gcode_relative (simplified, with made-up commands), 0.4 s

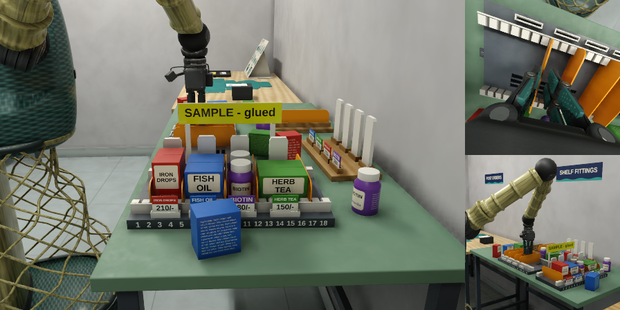R 522 -316 107, 0 0 -100, 33 94 0, 16. Base. Camera 222 -1395 384, 33 88 -33, 93 -36 -1

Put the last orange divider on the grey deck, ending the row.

G91 G1 X66.3 Y11.8 Z21.3 A-0.3 B0.0 C20.4 S16.0
